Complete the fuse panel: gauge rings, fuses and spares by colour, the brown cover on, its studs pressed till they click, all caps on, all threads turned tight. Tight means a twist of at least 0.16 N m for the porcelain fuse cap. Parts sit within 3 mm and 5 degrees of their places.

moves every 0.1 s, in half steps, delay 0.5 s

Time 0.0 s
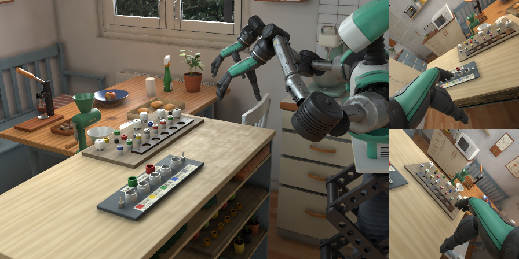C522 R534622692500600500403500525096t515488623i521606624m504606625r487607622l472604602e617621724 L535613592500600500597500476096t515512623i521394624m504394625r487393622l472396602e574600510

hold
B501501504
B504504516
B508508531
B512512544
B515516555
R497500495 B516518564
B517519570
B518519571
B517519568
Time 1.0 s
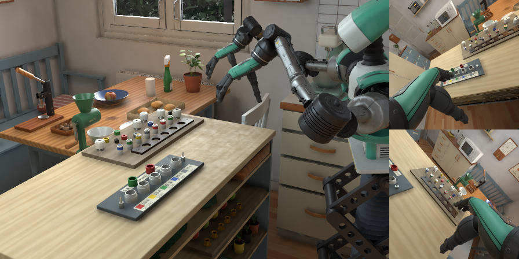C522 R526622682499600499402500519096t515488623i521606624m504606625r487607622l472604602e610621720 L534612584499600500598501482096t515512623i521394624m504394625r487393622l472396602e577600505

B516517563
B514514553
B511511541
B507507526
B503503512
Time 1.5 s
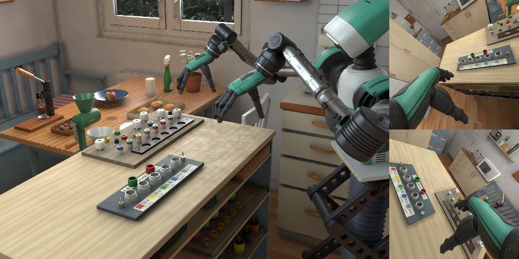C522 R500622639500600500400500494096t515488623i521606624m504606625r487607622l472604602e573621699 L532613546500600500600500507096t515512623i521394624m504394625r487393622l472396602e593600482

L503496506 B503502510
B507503521
B513504536
B518506549
B521508559
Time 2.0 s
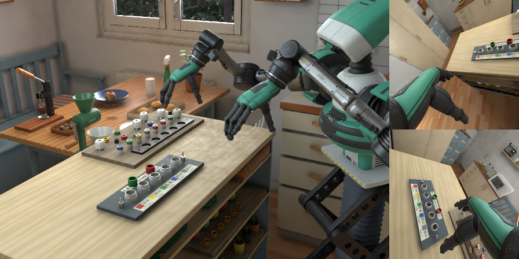C522 R489622609500600500402500478096t515488623i521606624m504606625r487607622l472604602e549621677 L536613522500600500597500523096t515512623i521394624m504394625r487393622l472396602e609600467

B523509566
B524509569
B524509569
B522509566
B520508559
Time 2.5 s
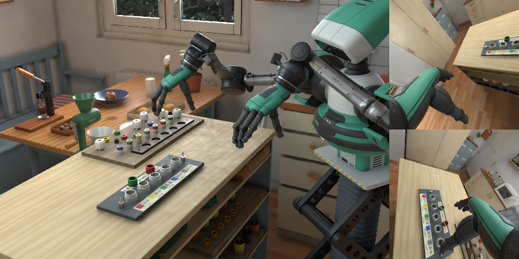C522 R483622588500600499406500466096t515488623i521606624m504606625r487607622l472604602e536621665 L540612507500600500594500535096t515512623i521394624m504394625r487393622l472396602e617600462

B517506548
B512505535
B507503520
hold
hold
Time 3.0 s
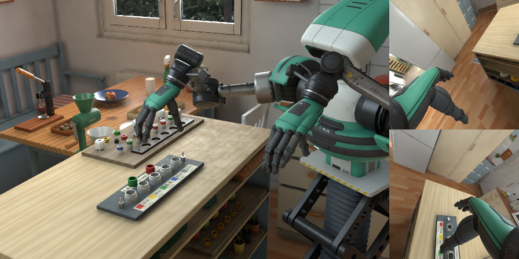C522 R477622541500600500418500443096t515488623i521606624m504606625r487607622l472604602e510621629 L553613477500600500582500558096t515512623i521394624m504394625r487393622l472396602e639600453

hold
hold
hold
hold
hold
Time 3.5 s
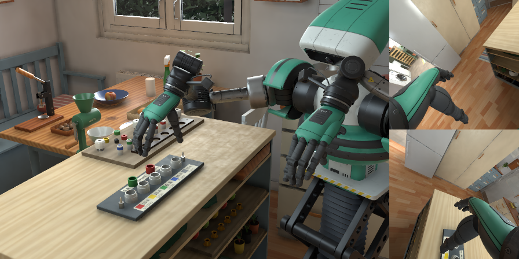C522 R478622524500600500423500436096t515488623i521606624m504606625r487607622l472604602e501621611 L560613468500600500576500565096t515512623i521394624m504394625r487393622l472396602e649600451

hold
E494499
E474496
E444492
E411487
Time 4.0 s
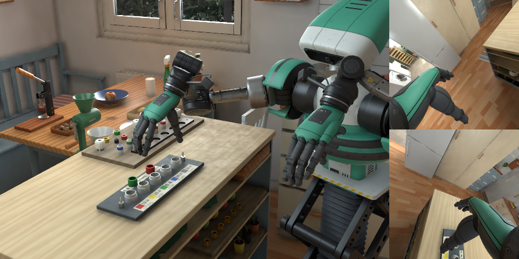C522 R478622525500600500423500436096t515488623i521606624m504606625r487607622l472604602e501621611 L559613468500600500576500565096t515512623i521394624m504394625r487393622l472396602e649600451

E383482
E364479
E358478
E365480
E385483
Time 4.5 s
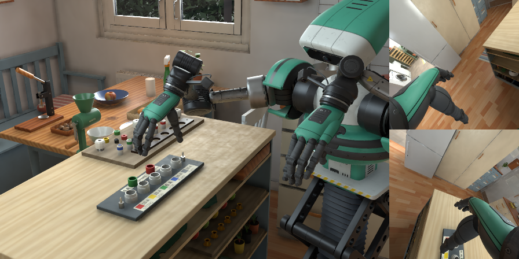C522 R478622525500600500423500436096t515488623i521606624m504606625r487607622l472604602e501621612 L559612468500600500576500565096t515512623i521394624m504394625r487393622l472396602e649600451

E415487
E450492
hold
hold
hold
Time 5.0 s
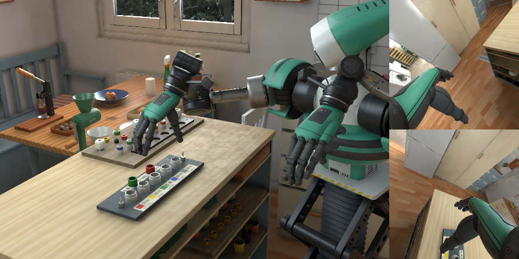C522 R478622525500600500423500436096t515488623i521606624m504606625r487607622l472604602e501621612 L559612468500600500576500565096t515512623i521394624m504394625r487393622l472396602e649600451

hold
hold
hold
hold
Rr500498500
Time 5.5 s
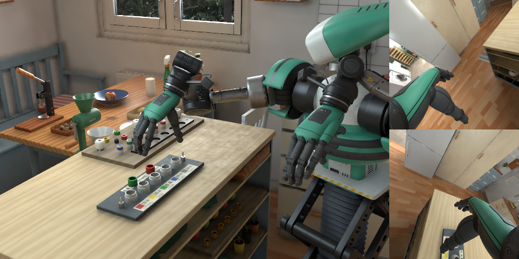C522 R478622525500600500423500436096t515488623i521606624m504606625r487607622l472604602e501621612 L559612468500600500576500565096t515512623i521394624m504394625r487393622l472396602e649600451

Ri501500500m501500500r500475500l501490505
Ri502500500m502500500r501445484l504460505
Ri502500500r502442458l507438483
Rr502464447l506450456
Rr501489464l503478457
Rr501499486l500498475
Rr501500496l500500494
R500500504500502500500t500503501i500494501m500497500r500500498l500500496
R494504519500506500500t500509501i500488501m500491500
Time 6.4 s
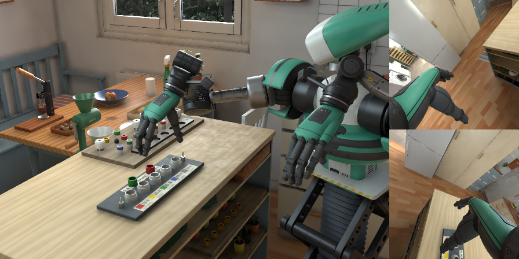C522 R478622525500600500423500436096t515488623i523605624m506606625r489544592l478548597e501621612 L559612468500600500576500565096t515512623i521394624m504394625r487393622l472396602e649600451

R487508539500512500500t500512501i501486501m500488500
R481514558500516500500t500512500i501488500m500488500
R476516574500520500500t500511500i500489500m500488500
R470518589500522500500t500512500i500489500m500488500
R468520597500524500500t500514500i500489500m500488500
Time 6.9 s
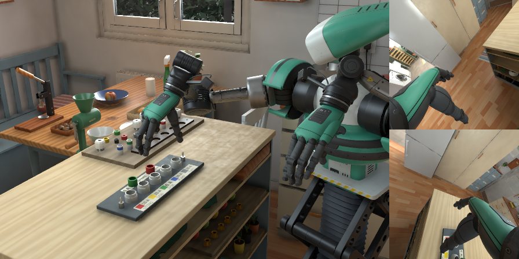C522 R478622526500600500422500437096t515489624i523601625m506604625r490540566l478538561e501621612 L559612468500600500576500565096t515512623i521394624m504394625r487393622l472396602e649600451

R468520601502524499500t500511500i500495500m500490500
R468520601502522499500t500503500i500497500m501495500
R465520600502522499500t500502500m501497500
R465520600500522500500t500505499i500495499m500497499r500500499
R466518602500522500500t500501500i500499500m500499500r501500500
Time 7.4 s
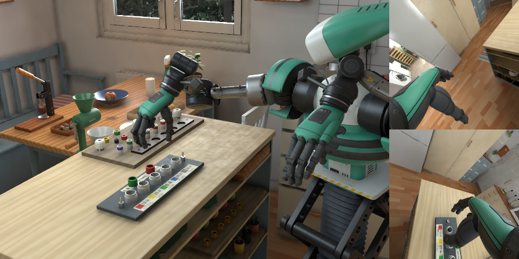C522 R471627545500600499412499452059t515509624i524581626m506584625r490540566l478539559e504622627 L559612468500600500576500564096t515512623i521394624m504394625r487393622l472396602e649600451

R466518602502522499500t500505500i500497500m500497500r500500499
R468518601500522500500t500499500i500502500m500501500r500500501
R468518601500522500500t500499500m500501500
R466518602500522500500
R465518600500524500500
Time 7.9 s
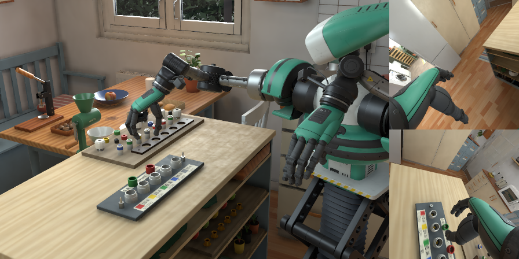C522 R462633572500600499404500472041t515519624i524574625m506575625r490540566l478539559e515616652 L559612468500600500576500564096t515512623i521394624m504394625r487393622l472396602e649600451

R465518600502524499500
R465520600502522499500
R466520602501522502500
R468518601501522502500e521490509
R468518601500522500500e513498507
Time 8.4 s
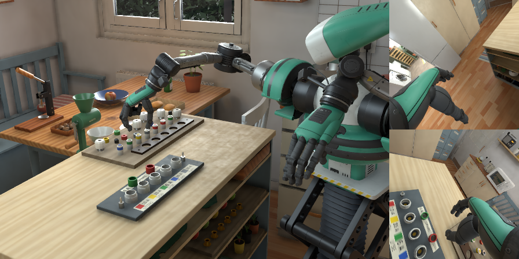C522 R453638600500600499400500493043t515518624i524576625m506576625r490540566l478539559e531600667 L559612468500600500576500565096t515512623i521394624m504394625r487393622l472396602e649600451

R465520600500522500500
R465522600501524502500
R467522599503524501500
R467522599503522501500
R467524599501522502500
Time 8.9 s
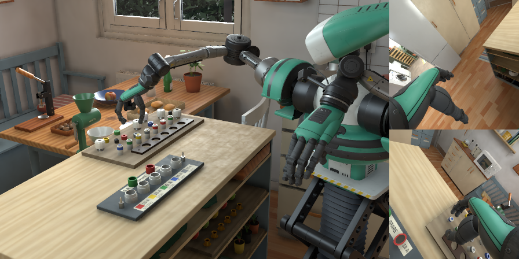C522 R444643628500600499401500514043t515518624i524576625m506576625r490540566l478539559e540594671 L559612468500600500576500564096t515512623i521394624m504394625r487393622l472396602e649600451

R467526599501522502500
R468528597503522501500
R468532597502524499500
R468536592500524500500
R472536579501522502500
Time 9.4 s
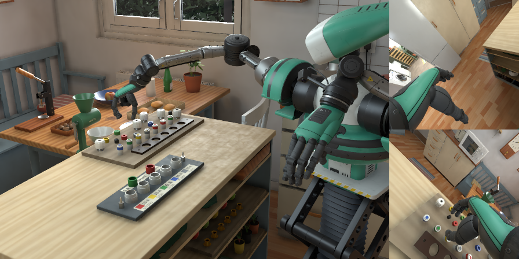C522 R434649656500600500406500535043t515518624i524576625m506576625r490540566l478539559e539594671 L559612468500600500576500564096t515512623i521394624m504394625r487393622l472396602e649600451

R477534560503522501500
R486530537503518501500
R492524520501514502500
R498514508501508502500
hold
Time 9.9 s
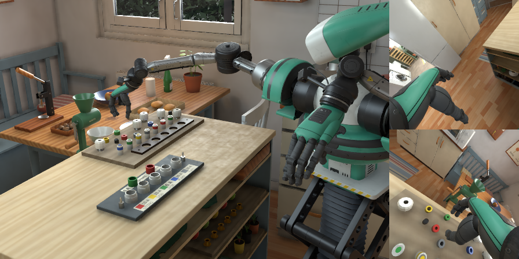C522 R425658682501600499416501554043t515518624i524576625m506576625r490540566l478539559e532600667 L559612468500600500576500565096t515512623i521394624m504394625r487393622l472396602e649600451

hold
hold
hold
hold
R500498500
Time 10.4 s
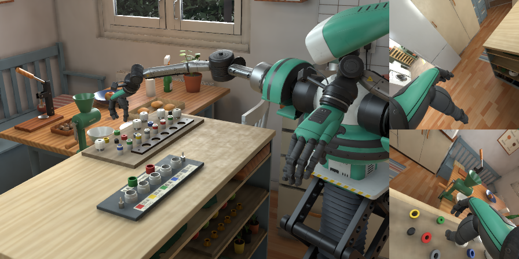C522 R423664690500600500424500565043t515518624i524576625m506576625r490540566l478539559e526607664 L559612468500600500576500565096t515512623i521394624m504394625r487393622l472396602e649600451

R499498498
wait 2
R498502501
R488520499
R478542496
R478554496
R484552500
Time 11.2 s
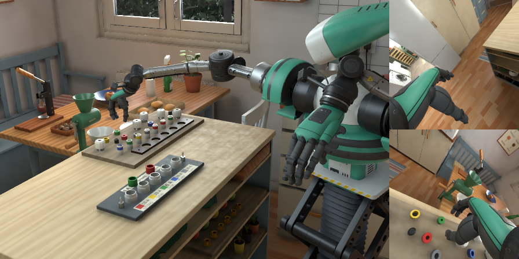C522 R423664689500600500424500564043t515518624i524576625m506576625r490540566l478539559e526607664 L559612468500600500576500565096t515512623i521394624m504394625r487393622l472396602e649600451

R493540499
R500524500
R501510502
hold
hold
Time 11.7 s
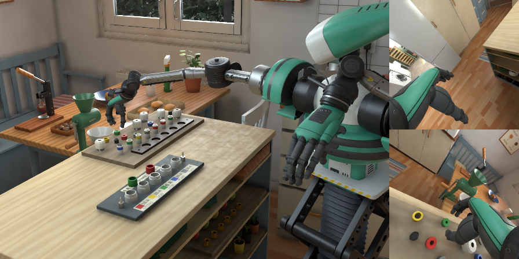C522 R419672689500600499423501564043t515518624i524576625m506576625r490540566l478539559e521613660 L559612468500600500576500565096t515512623i521394624m504394625r487393622l472396602e649600451

hold
Rt500505500i500495500m500495500
hold
Rm500495500
Rt500504500i500496500m500495500
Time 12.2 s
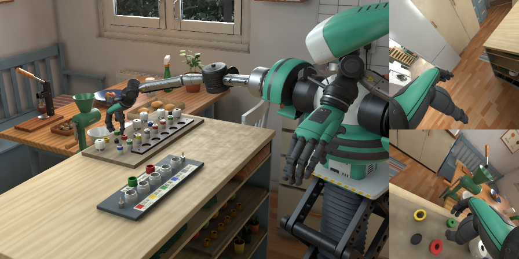C522 R418678689500600500424500564043t515518624i524576625m506576625r490540566l478539559e520616657 L559612468500600500576500565096t515512623i521394624m504394625r487393622l472396602e649600451

Ri500496500m500495500
Rt500503500i500496500m500495500
Rt500504500i500496500m500495500
Ri500496500m500495500
Rt500504500i500496500m500495500
Rt500499500i500496500m500499500
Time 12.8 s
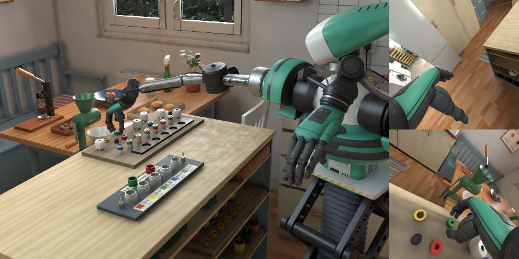C522 R418678689500600500424500564032t515523624i524570625m506570625r490540566l478539559e520616657 L559612468500600500576500565096t515512623i521394624m504394625r487393622l472396602e649600451

Ri500496500
Ri500495500m500501500
Rt500503500i499500500m500498500
Rt500508498i499499499m500496498r500500498l501501499
Rt501509498r500500497l501500497
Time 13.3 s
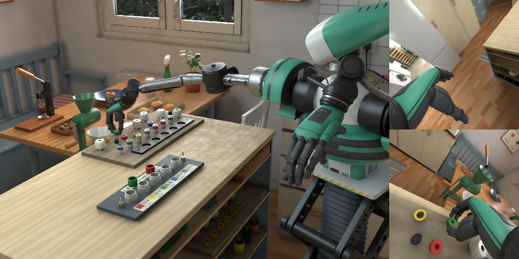C522 R418678689500600500424500564021t515528624i524564625m506563626r490540566l478539559e520616657 L559612468500600500576500565096t515512623i521394624m504394625r487393622l472396602e649600451

Rt500507499i500498499m500497499r500500497l501500497
Rt500506499i500497499r500500497
Rt500507498i500496499m499496499r500500497l500500498
Rt501508498r500500497l500500498
Rt501509498i499495499m500495498r500500497l501501498
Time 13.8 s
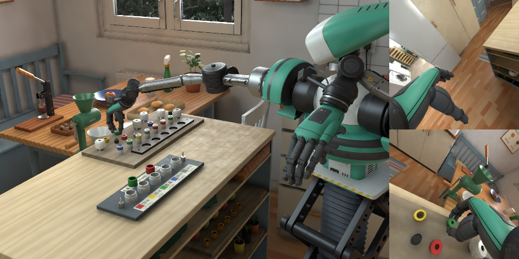C522 R418678689500600500424500564020t515527624i523562625m506562625r490540566l479539559e520616657 L559612468500600500576500565096t515512623i521394624m504394625r487393622l472396602e649600451

Rr500500497l501501498
R502494499m500495498l500501498
R501484497500498500500r500501498
R505472488500494500500t501510498l500501498
R513462473500488500500r500501498
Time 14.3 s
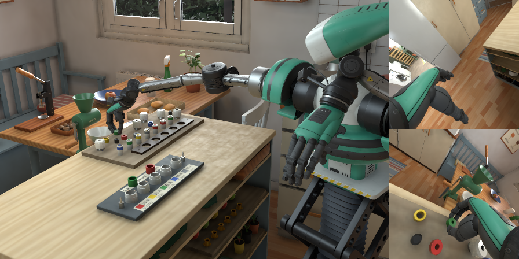C522 R418678689500600500424500564018t515529624i524562625m506562625r490540561l479539555e520616657 L559612468500600500576500565096t515512623i521394624m504394625r487393622l472396602e649600451

R525462453500486500500i499495498m500495498r499501499l500501499
R535464429500484500500t501511497i499494498m500494498r499501499e547446536
R543470416499484498500r500502499
R545476410499484498500
R543482407499484498500
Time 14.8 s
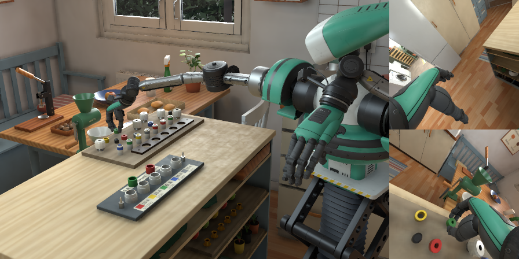C522 R418675688500600500422500563018t515529624i524561625m506561625r490541558l479540552e521614659 L559612468500600500576500565096t515512623i521394624m504394625r487393622l472396602e649600451

R545486406497484499500
R545488406497484499500
R545490406499484498500
R545492406499484498500
R545492406497484499500e509496504
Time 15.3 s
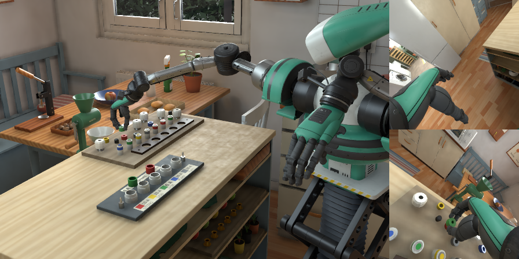C522 R429666666500600501413499550018t515529624i524561625m506561625r490543556l478541551e534598668 L559612468500600500576500565096t515512623i521394624m504394625r487393622l472396602e649600451

R544494404497484499500e504504503
R544496404499484498500
R545498406499482498500
R545500406499482498500
R545502406499484498500
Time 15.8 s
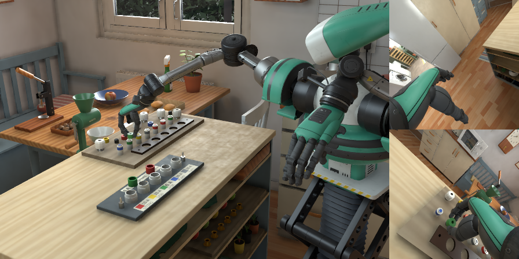C522 R440663643499600501407499538018t515529624i524561625m506561625r490543556l478541551e538593670 L559612468500600500576500565096t515512623i521394624m504394625r487393622l472396602e649600451

R544504408500484500500
R544506408500484500500
R544508408499484498500
R540512417499484498500
R532514433500484500500
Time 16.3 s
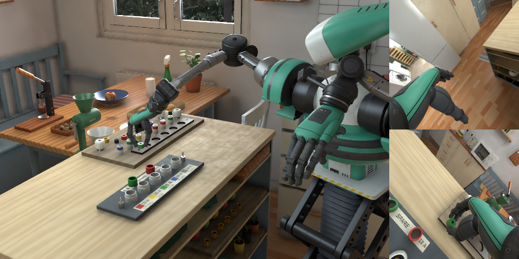C522 R452663617500600500403500522018t515529624i524561625m506561625r490543556l478541551e537594669 L559612468500600500576500565096t515512623i521394624m504394625r487393622l472396602e649600451

R522516452498486501500
R514516472497490499500
R507512487499494498500
R503506496
hold
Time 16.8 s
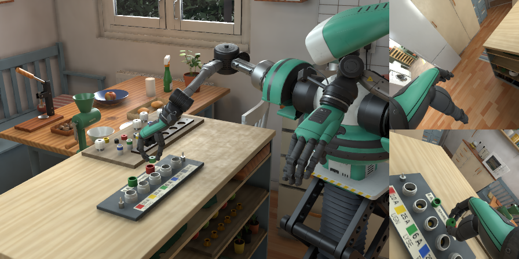C522 R464665593500600501400500508018t515529624i524561625m506561625r490543556l478541551e529602665 L559612468500600500576500565096t515512623i521394624m504394625r487393622l472396602e649600451

hold
hold
R492500498
R484502495
hold
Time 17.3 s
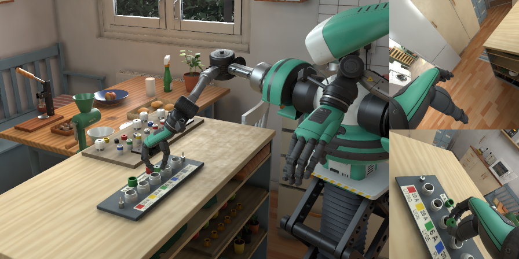C522 R467668585500600500400500500018t515529624i524561625m506561625r490543556l478541551e526606663 L559612468500600500576500565096t515512623i521394624m504394625r487393622l472396602e649600451

R496502500
R500506500
R502510499
R502512499
R500512500
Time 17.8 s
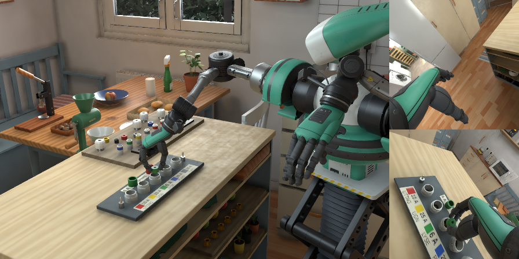C522 R465669585500600500400500500018t515529624i524561625m506561625r490543556l478541551e525607663 L559612468500600500576500565096t515512623i521394624m504394625r487393622l472396602e649600451

R501508502
R501506502
hold
hold
hold
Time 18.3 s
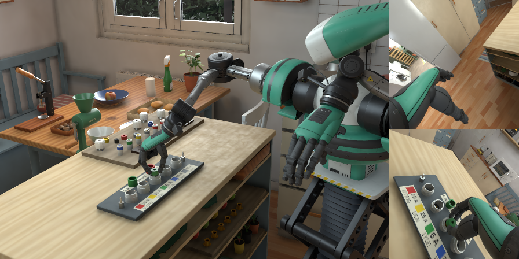C522 R465671585500600500400500500018t515529624i524561625m506561625r490543556l478541551e524608662 L559612468500600500576500565096t515512623i521394624m504394625r487393622l472396602e649600451

hold
Rt501506499i499497499m500497499
R500502500t500501500i500500501m500499500
Rt500499500i500501500m500501500
Rt500499500i500502500m500502500
Rt500499500i500503500m500503500
Rt500498499i500504500m500504500
Rt500492499i500512500m500512500r500499504l500500502
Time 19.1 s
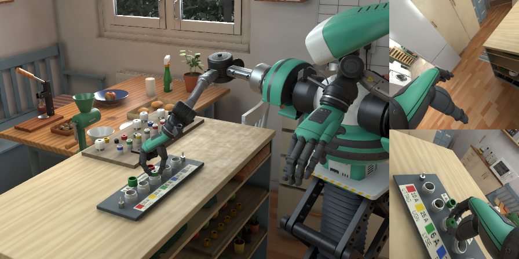C522 R465672585500600500400500500018t515528624i524561625m506561625r490543556l478541551e524608662 L559612468500600500576500565096t515512623i521394624m504394625r487393622l472396602e649600451

R498498501t500491500i500513500m500517500l500499503
R497484504500502500500t500494500i500509500m500515500r500498507l501498506
R494468510500506500500m500504500
R480464531500514500500m500498500r499500503l500500503
R465468553500520500500r500500502l500500502
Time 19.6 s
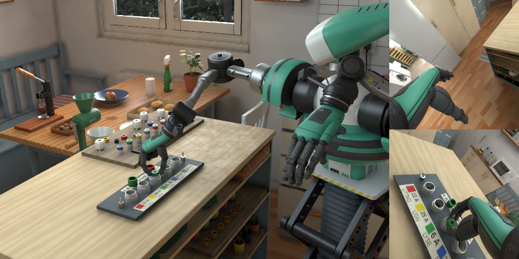C522 R465672585500600500400500500023t515526625i524563625m506563625r490543556l478541551e524608662 L559612468500600500576500565096t515512623i521394624m504394625r487393622l472396602e649600451

R450474572500524500500r500500502l500500502
R445480584501524502500e517484511
R442484587501524502500r500499501
R441488588500524500500
R442492590500524500500
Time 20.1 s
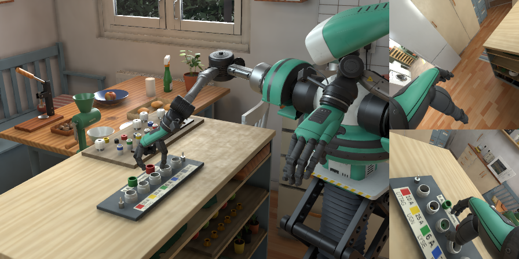C522 R463667588500600500400500505044t515518624i524576625m506578625r490541564l479540557e526606663 L559612468500600500576500565096t515512623i521394624m504394625r487393622l472396602e649600451

R442492590501526502500
R442496587503526501500
R442498587503524501500
R441500588501524502500
R441500588501524502500
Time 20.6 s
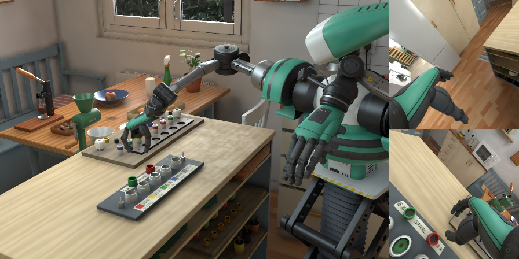C522 R448662610500600500404500527044t515517624i524576625m506576625r490540566l479539559e530601666 L559612468500600500576500565096t515512623i521394624m504394625r487393622l472396602e649600451

R442502587501524502500
R441504588501524502500
R440506587501524502500
R441508586503526501500
R449512575503526501500
